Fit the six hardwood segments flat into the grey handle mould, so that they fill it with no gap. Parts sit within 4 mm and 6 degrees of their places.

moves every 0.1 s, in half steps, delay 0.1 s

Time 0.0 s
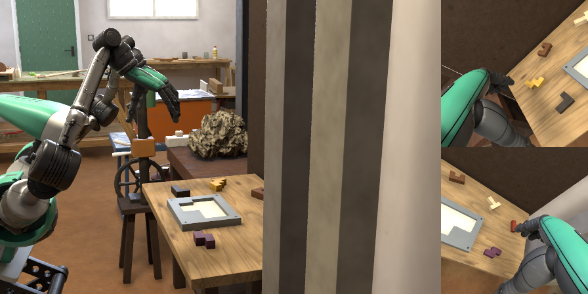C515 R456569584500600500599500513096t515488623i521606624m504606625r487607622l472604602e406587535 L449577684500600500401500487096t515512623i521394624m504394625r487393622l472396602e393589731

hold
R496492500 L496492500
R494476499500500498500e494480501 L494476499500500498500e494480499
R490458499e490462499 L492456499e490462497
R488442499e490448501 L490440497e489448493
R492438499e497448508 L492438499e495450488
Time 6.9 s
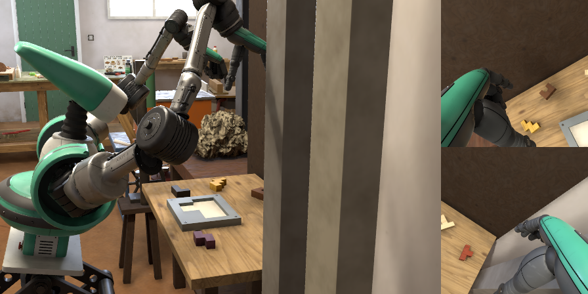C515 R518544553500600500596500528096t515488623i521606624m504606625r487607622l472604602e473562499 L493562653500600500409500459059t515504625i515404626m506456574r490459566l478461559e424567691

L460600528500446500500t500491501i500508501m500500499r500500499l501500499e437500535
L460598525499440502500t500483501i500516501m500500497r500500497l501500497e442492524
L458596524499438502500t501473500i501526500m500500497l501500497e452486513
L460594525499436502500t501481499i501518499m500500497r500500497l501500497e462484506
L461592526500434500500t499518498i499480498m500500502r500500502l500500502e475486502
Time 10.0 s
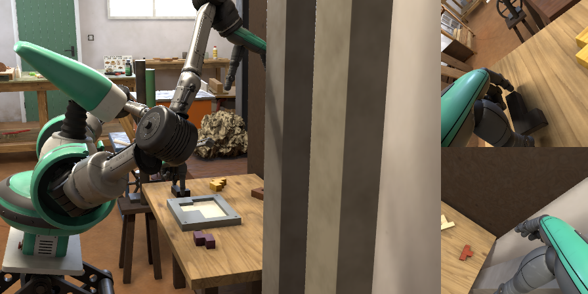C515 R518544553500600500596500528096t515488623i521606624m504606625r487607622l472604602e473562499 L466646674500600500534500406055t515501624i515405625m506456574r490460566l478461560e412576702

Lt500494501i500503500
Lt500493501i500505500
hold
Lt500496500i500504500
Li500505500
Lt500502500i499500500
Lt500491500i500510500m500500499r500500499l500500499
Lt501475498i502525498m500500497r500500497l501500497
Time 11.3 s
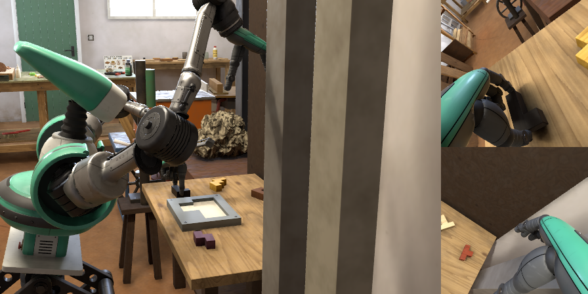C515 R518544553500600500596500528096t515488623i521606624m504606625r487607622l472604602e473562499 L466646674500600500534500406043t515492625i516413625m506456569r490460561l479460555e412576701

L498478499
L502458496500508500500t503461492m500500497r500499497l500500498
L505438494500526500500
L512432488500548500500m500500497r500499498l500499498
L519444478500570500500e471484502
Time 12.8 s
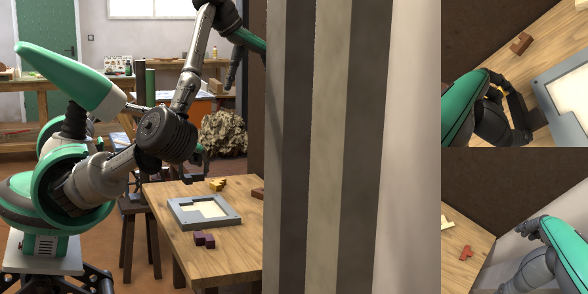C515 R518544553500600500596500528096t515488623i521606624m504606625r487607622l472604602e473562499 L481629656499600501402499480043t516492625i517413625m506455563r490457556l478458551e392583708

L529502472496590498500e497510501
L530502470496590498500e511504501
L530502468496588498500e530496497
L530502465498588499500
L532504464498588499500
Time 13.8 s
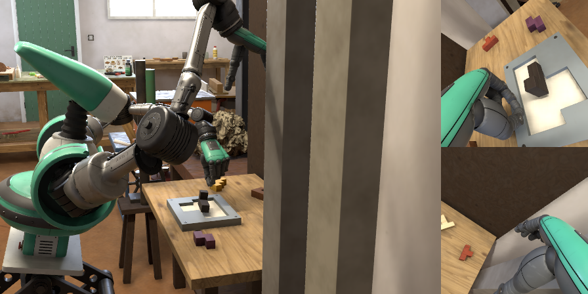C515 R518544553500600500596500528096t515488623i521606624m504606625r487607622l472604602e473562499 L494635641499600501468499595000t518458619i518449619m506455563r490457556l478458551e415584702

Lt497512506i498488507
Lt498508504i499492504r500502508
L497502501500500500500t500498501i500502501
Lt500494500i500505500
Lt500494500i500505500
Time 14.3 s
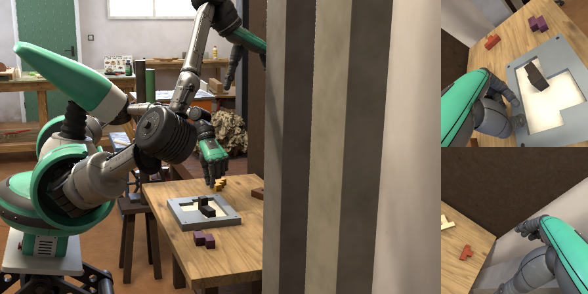C515 R518544553500600500596500528096t515488623i521606624m504606625r487607622l472604602e473562499 L493632642499600501457499590001t515465624i516441626m506456574r490460566l479461560e412584704

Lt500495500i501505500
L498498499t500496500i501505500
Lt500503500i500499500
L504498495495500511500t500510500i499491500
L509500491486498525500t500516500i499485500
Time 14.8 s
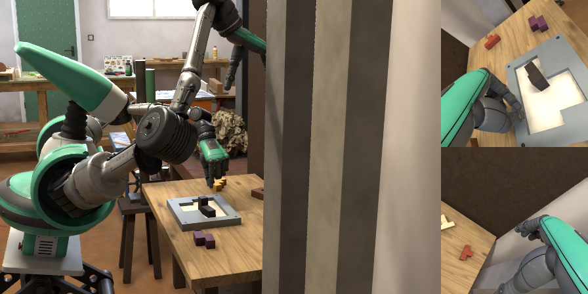C515 R518544553500600500596500528096t515488623i521606624m504606625r487607622l472604602e473562499 L493632642497600500457499590000t515464624i516443626m506456574r490460566l479461560e413583703

L515500483478498538500t500517500i499483500
L519502474475498544500
L517508468473498549500
L513512467474496552500
L509516471474496552500e562552467
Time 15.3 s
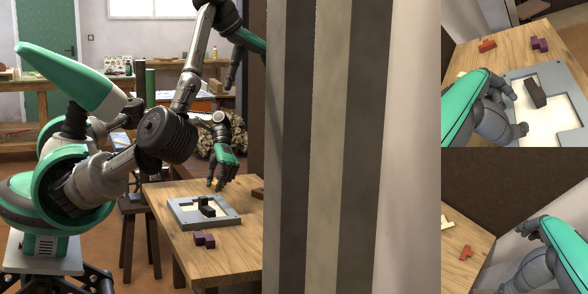C515 R518544553500600500596500528096t515488623i521606624m504606625r487607622l472604602e473562499 L496633634459589479455501589025t515481624i515426626m506456574r490460566l479461560e429588696

L506514474474498550500e552566469
L501514483477498544500e539564474
L502512490481498535500e531552477
L503506495488498521500e516532485
L499502497496500509500
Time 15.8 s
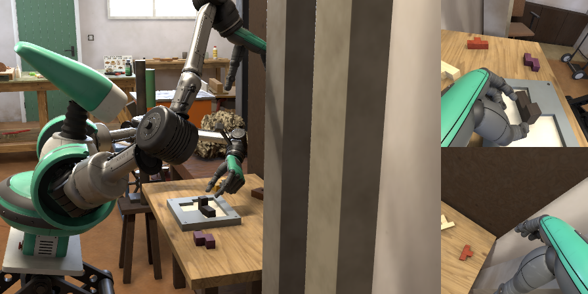C515 R518544553500600500596500528096t515488623i521606624m504606625r487607622l472604602e473562499 L496635630433565464453500588025t515481624i515426626m506456574r490460566l479461560e438602690

hold
hold
L495504497t500497500i500503500
L488510492t500495499i500505499e489512508
L481516489t501487498i501513498m500500498r500500498l500499498e486522511
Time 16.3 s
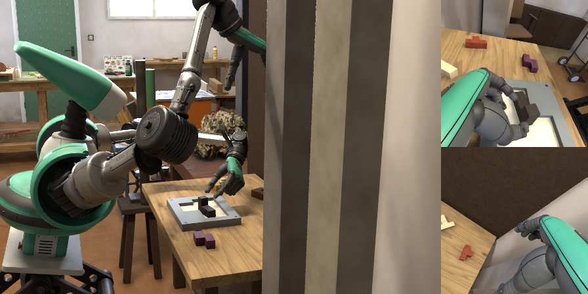C515 R518544553500600500596500528096t515488623i521606624m504606625r487607622l472604602e473562499 L495636629432565464453500588021t515479624i515428625m506456574r490460566l479461560e437603690

L476518489t500497500i500503500m500500501r500500501l500499500
L478518490t499503501i499497501m500500501r500500501
L483514490i499494501l500500501
L490510493
L495504497t500501500
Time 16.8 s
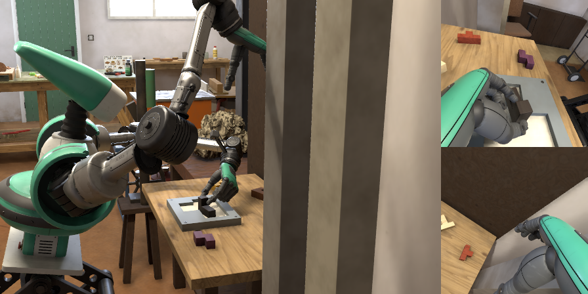C515 R518544553500600500596500528096t515488623i521606624m504606625r487607622l472604602e473562499 L490640627433565464453500588020t515478625i515429626m506456574r490460566l478461560e434606693

hold
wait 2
Lt500494500i500506500
hold
Li500506500
Lt500495500i500506500
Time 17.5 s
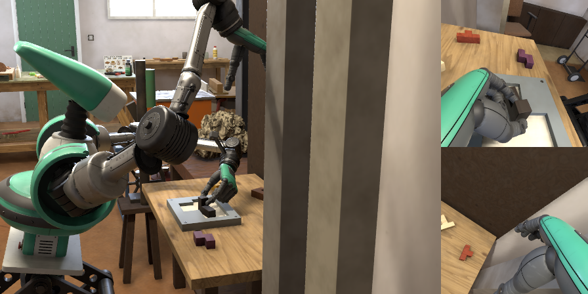C515 R518544553500600500596500528096t515488623i521606624m504606625r487607622l472604602e473562499 L490640627432565464453500588013t515473624i515434626m506456574r490460566l478461560e434606693

Lt500496500i500506500
Lt500499500i500502500
Lt501486496i502515495m500500498r500500498l501500499
Lt503472489i505528488m500500497r500500497l501500497
Lt504463483i507535481m500500497r500500497
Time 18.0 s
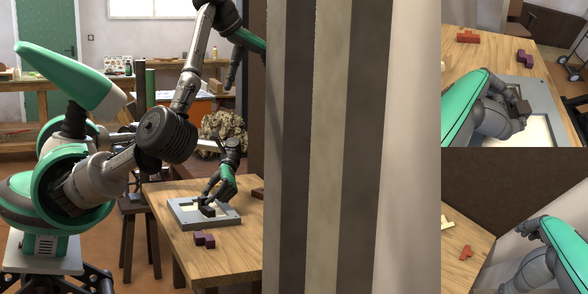C515 R518544553500600500596500528096t515488623i521606624m504606625r487607622l472604602e473562499 L490640627432565464453500588009t515471625i515438626m506456573r490460565l479461559e434606693

Lm500500497r500500497l501500497
Lt505464483i506537480m500500497r500500497
Lm500500497r500500497l500500498
L498496499i507536481m500500497r500500497l500500498
L498492499
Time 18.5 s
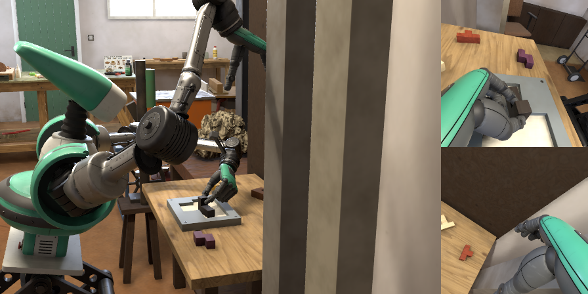C515 R518544553500600500596500528096t515488623i521606624m504606625r487607622l472604602e473562499 L490640627432565464453500588007t515469624i516438625m506456569r490460561l479460555e434606693

L498480499502500496500m500500497r500499497l500499498
L497470501503500488500
L496462505509500476500m500500497l500499498
L493458510513502462500
L490460517516504452500m500499498r500499499l500499499
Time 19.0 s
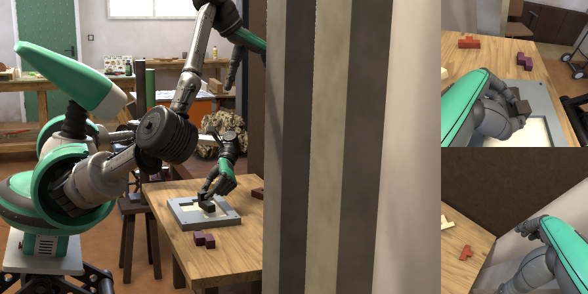C515 R518544553500600500596500528096t515488623i521606624m504606625r487607622l472604602e473562499 L489634627440573467454502589007t515469624i515438625m507456565r490459557l478459552e430602696

L488470525518504447500e447468533
L487480532520504443500e437472535
L485488533523506440500r499499499e428482535
L485494533524506439500e426490531
L485496533525508437500
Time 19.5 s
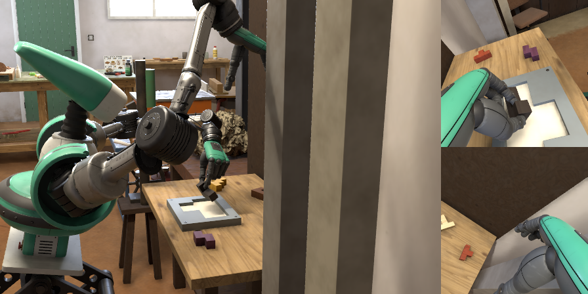C515 R518544553500600500596500528096t515488623i521606624m504606625r487607622l472604602e473562499 L488629635483597484460507591008t515469624i515438625m507455563r490458556l478458551e414596705

L485502533527508438500
L485510533526506439500
L486522529526506444500
L488532521525506446500
L489536508525504452500
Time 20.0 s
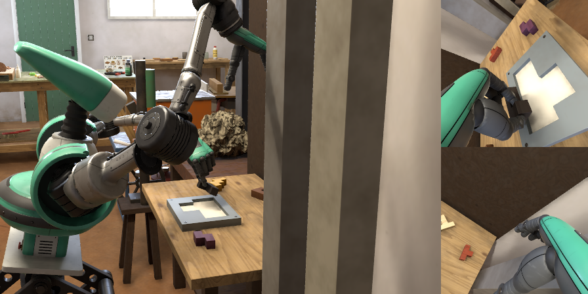C515 R518544553500600500596500528096t515488623i521606624m504606625r487607622l472604602e473562499 L487632644535593506469505595008t515469624i515438625m507455563r490458556l478458551e394598710

L493532501522504457500
L495524497515502467500
L496516498509502480500
L498508499505502489500
hold
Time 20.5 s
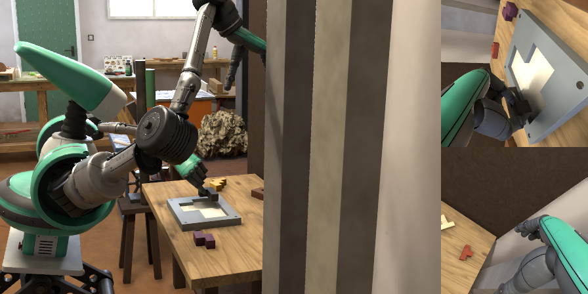C515 R518544553500600500596500528096t515488623i521606624m504606625r487607622l472604602e473562499 L486638645561577517472500596008t515469624i515438625m507455563r490458556l478458551e385600710

hold
hold
L500500500500498500500
L503502499498496499500
L503506499498496499500
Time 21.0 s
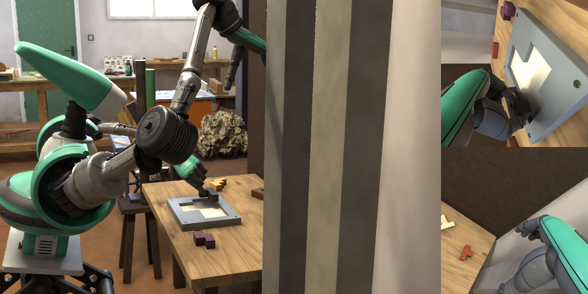C515 R518544553500600500596500528096t515488623i521606624m504606625r487607622l472604602e473562499 L487639645562577518472500596008t515469624i515438625m507455563r490458556l478458551e385600710

L502508501
L500510500
L500512500
L500512500
L500512500
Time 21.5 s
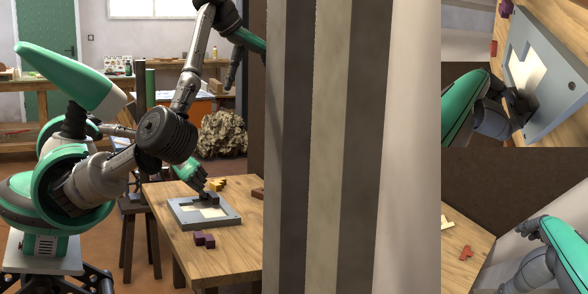C515 R518544553500600500596500528096t515488623i521606624m504606625r487607622l472604602e473562499 L487642645562577518471501596008t515469624i515438625m507455563r490458556l478458551e385601710

L499510502
L500510504
L502508505
Lt506463482r500499500
L502504501
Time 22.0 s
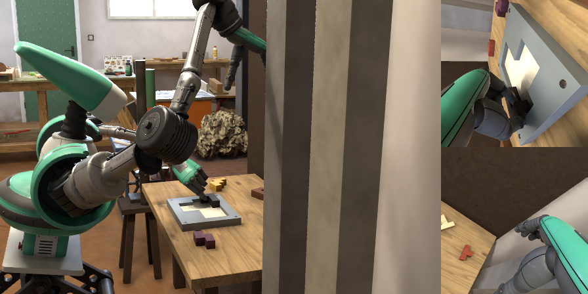C515 R518544553500600500596500528096t515488623i521606624m504606625r487607622l472604602e473562499 L487644645562576518471501596008t514469624i515438625m507455563r490458556l478458551e385601710

hold
hold
L500500500
hold
hold
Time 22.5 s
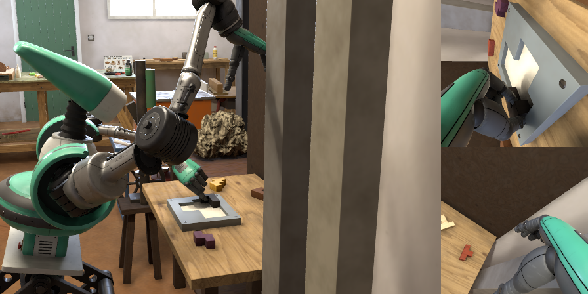C515 R518544553500600500596500528096t515488623i521606624m504606625r487607622l472604602e473562499 L487644645562577518471501596008t514469624i515438625m507455563r490457556l478458551e385601710

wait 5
Lt506470488i506530487
Lt502488497i502512497
L502502501t500501500i500499500
Lt500501500
Lt500502500i500499500
Lt501502500i500499500
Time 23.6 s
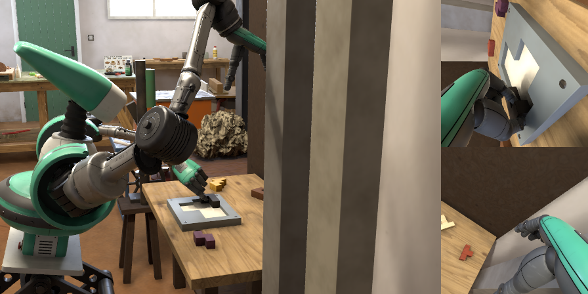C515 R518544553500600500596500528096t515488623i521606624m504606625r487607622l472604602e473562499 L487644645562576518471501596011t513471624i515435626m507455563r490457556l478458551e385601710

Lt501506500i500496500m500500501r500500501l500500501
Lt502508500i500493499m500502504r500501502
Lt502508500i500495499m500501504r500502506l501502505
Lt503506500m500501507r500501504l501501503
Li500501500m500500506l500501502
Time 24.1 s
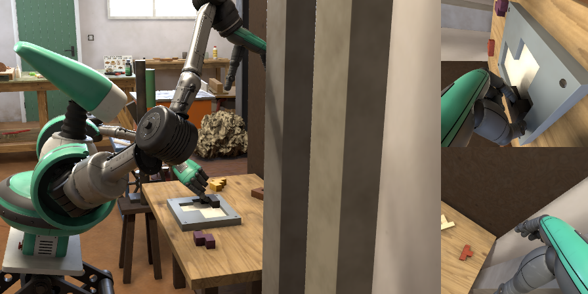C515 R518544553500600500596500528096t515488623i521606624m504606625r487607622l472604602e473562499 L487644645562576518471501596020t513478624i515429625m507456568r490459561l478460555e385601710

Lt503503501m500500506r500500502l501502503
Li500501500m500500502
L497498501t504502501m500500502r500500502
Lr500500502l500500501
L500492500t504501501r500500502
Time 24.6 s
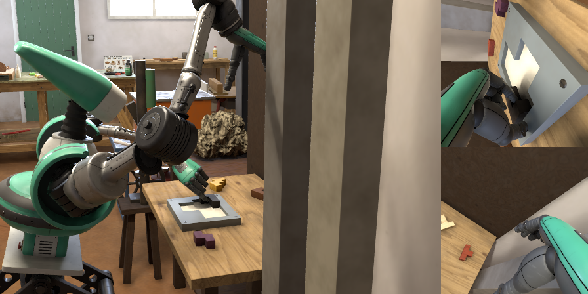C515 R518544553500600500596500528096t515488623i521606624m504606625r487607622l472604602e473562499 L487644645562576518471501596021t515479624i515430625m507457574r490459564l479462558e385601710

L500486500t504500500l500499501
L502472501496500509500t502499500r500500501
L505460498493500519500t498497499r500501501
L523442475492498527500t497498500
L540432448492498527500
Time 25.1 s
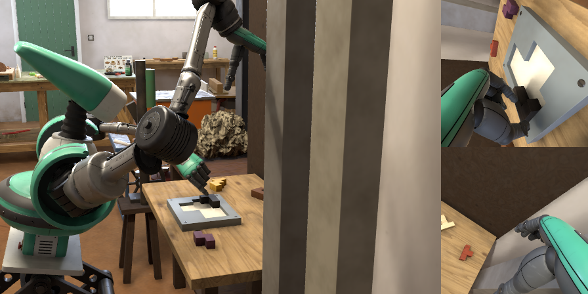C515 R518544553500600500596500528096t515488623i521606624m504606625r487607622l472604602e473562499 L488636644553584516470501595019t516478624i515430625m507457574r490460566l479461559e391600710

L560448420490496526500t499499500
L570476402490494526500e647476460
L574494393490494526500
L574496393488494525500
L577500392488492525500
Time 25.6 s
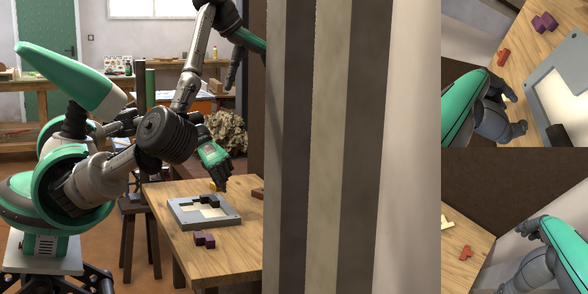C515 R518544553500600500596500528096t515488623i521606624m504606625r487607622l472604602e473562499 L504629620530595509466502594018t515477624i515430625m507457574r490460566l479461559e427595698

L579502393491492524500e614490408
L578504391491492524500e603490398
L577504392491492524500e593494387
L577506392491492524500e583504375
L578506391490492522500e571502363
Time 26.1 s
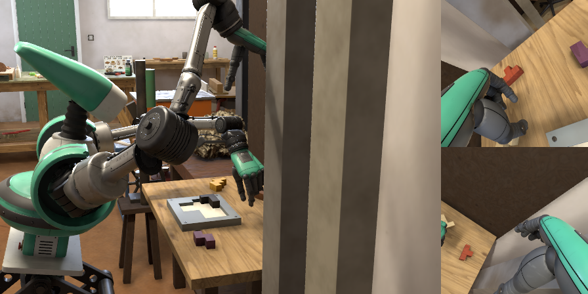C515 R518544553500600500596500528096t515488623i521606624m504606625r487607622l472604602e473562499 L523630592506600503460500591018t515477624i515430625m507457574r490460566l479461559e452593670

L576510390493492514500
L576512394498492504500
L564520411499494497500
L549532432500494496500
L530536465
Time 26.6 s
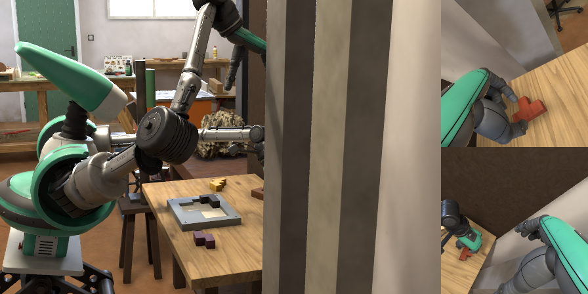C515 R518544553500600500596500528096t515488623i521606624m504606625r487607622l472604602e473562499 L538634567498600500455499589018t515477624i515430625m507457574r490460566l479461559e461595634

L514532489
L507520503
L503508504
hold
hold
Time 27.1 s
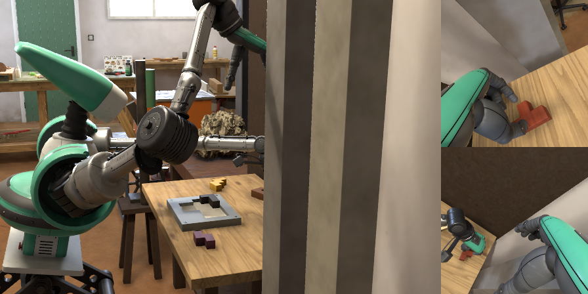C515 R518544553500600500596500528096t515488623i521606624m504606625r487607622l472604602e473562499 L540639565499600500454499589018t515477624i515430625m507457574r490460566l479461559e461597631

L502504501t500503500i500497500
L501506503t500509500i500491500
L501512503t500512500i500488500
L501514503
L502520501
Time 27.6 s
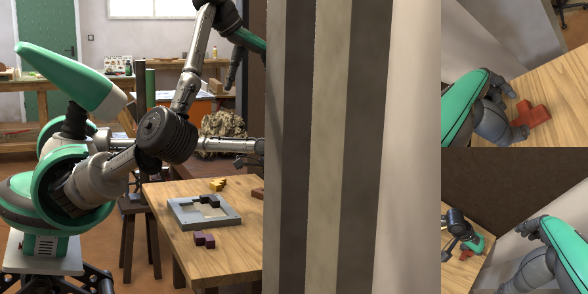C515 R518544553500600500596500528096t515488623i521606624m504606625r487607622l472604602e473562499 L541641566500600500454500589035t515488624i515418625m507457574r490460566l479461559e461598632

L500522500
L498524499
L497520501
L499514502
hold
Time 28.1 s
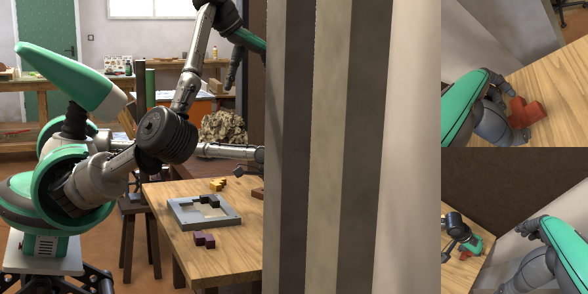C515 R518544553500600500596500528096t515488623i521606624m504606625r487607622l472604602e473562499 L540646566499600500454499589037t515489624i515417625m507457574r490460566l479461559e461601632

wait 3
Lt500496500i500503500
L500500500t500494500i500505500
Lt500494500i500505500
Lt500496500i500505500
Lt500497500i500505500
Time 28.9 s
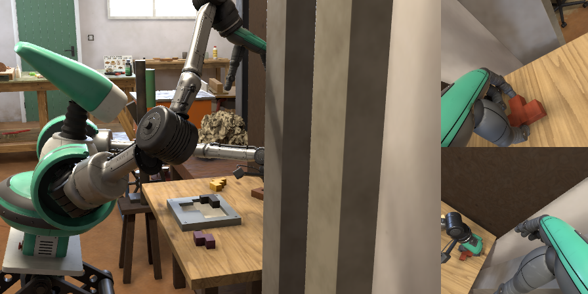C515 R518544553500600500596500528096t515488623i521606624m504606625r487607622l472604602e473562499 L541646566500600500454500589029t515483624i515423625m507457574r490460566l479461559e461601632

Lt500501500i500500501
Lt501487498i501513498m500500499r500500499l500500499
Lt502472493i503527493m500500497r500500497l500500497
Lt504462488i505536487l501500497
Lm500500497r500500497
L500496500t504462487i502537486m500500497r500500497l501499498
L497482501t507463487m500500497l501499498
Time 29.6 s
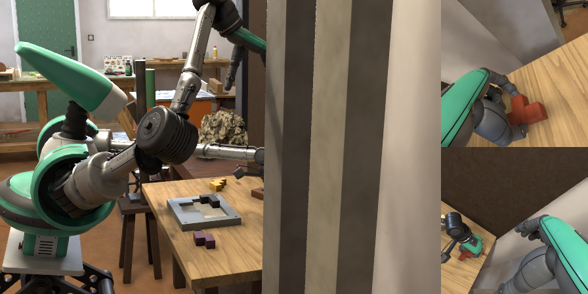C515 R518544553500600500596500528096t515488623i521606624m504606625r487607622l472604602e473562499 L541646566500600500454500589023t512480624i526426626m507457571r490460562l479461556e461601632

L496460503500498500500t510463487i496537485m500500497r500500497l500500498e497474512
L490430513500484500500t510462487m500500497l500500498e498454541
L479412526500466500500i503537486m500500497r500499497l500500498
L463430547500448500500
L451460563500438500500m500500497r500499498l500499498
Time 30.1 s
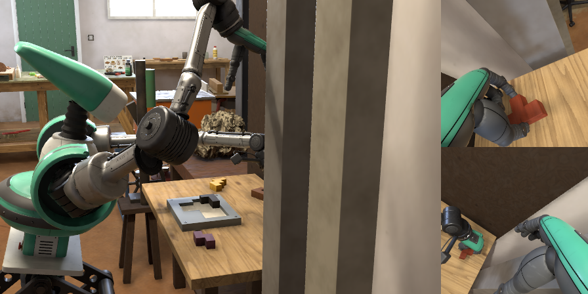C515 R518544553500600500596500528096t515488623i521606624m504606625r487607622l472604602e473562499 L538632569500600500441500580025t518481624i514426625m507457566r490460558l479460553e460590646

L443486570500428500500
L440496571499422502500t501461486i506536487m500499498r500499499e459432578
L441500570499418502500
L444498569499416502500
L446500568501416503500i497537485m500499500r499499499l500499500
